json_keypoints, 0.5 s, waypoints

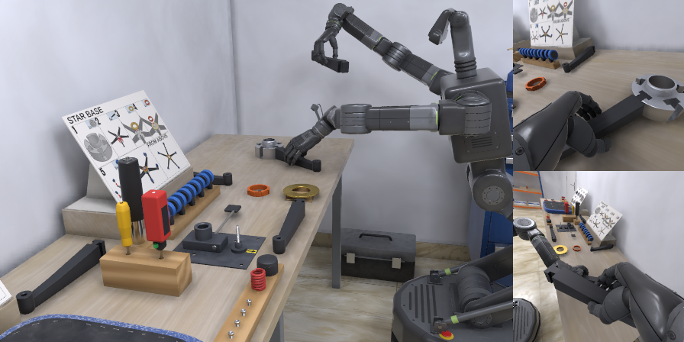R 554 -303 370, -26 28 -92, 71 70 1, 27, tips 17 27 124, 21 70 125, 4 68 125, -12 66 121, -28 65 109. L 658 -72 26, 36 -32 -88, -71 -70 -4, 49, tips 15 -14 124, 21 -79 125, 4 -79 126, -12 -79 121, -28 -81 109. Base. Camera 259 1706 591, 28 -90 -32, -96 -28 -4
{"right": {"points": [586.1, -336.1, 481.2, 537.7, -319.0, 370.3, 571.0, -286.3, 370.6], "thumb": [17.1, 27.1, 124.0], "index": [21.2, 69.6, 125.5], "middle": [4.0, 67.9, 125.3], "ring": [-12.0, 66.0, 121.2], "little": [-27.6, 64.7, 109.5]}, "left": {"points": [615.1, -33.7, 131.2, 633.4, -96.1, 24.5, 682.9, -47.4, 27.2], "thumb": [15.3, -14.3, 124.3], "index": [20.5, -78.7, 125.1], "middle": [3.9, -79.0, 125.6], "ring": [-12.4, -79.4, 121.3], "little": [-27.9, -81.2, 109.0]}, "base": [0.0, 0.0, 0.000]}

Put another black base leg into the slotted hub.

{"right": {"points": [586.0, -336.2, 482.0, 542.8, -313.9, 371.2, 565.6, -291.4, 371.4], "thumb": [18.4, 57.9, 111.3], "index": [20.7, 53.8, 121.1], "middle": [3.9, 56.9, 121.4], "ring": [-11.6, 61.3, 119.7]}, "left": {"points": [613.8, -7.7, 191.3, 626.3, -67.0, 82.0, 677.8, -20.5, 84.7], "thumb": [15.4, -13.8, 124.3], "index": [20.5, -78.8, 125.1], "middle": [4.0, -79.0, 125.6], "ring": [-12.4, -79.5, 121.2], "little": [-27.9, -81.5, 108.9]}, "base": [-0.1, -0.1, 0.000]}
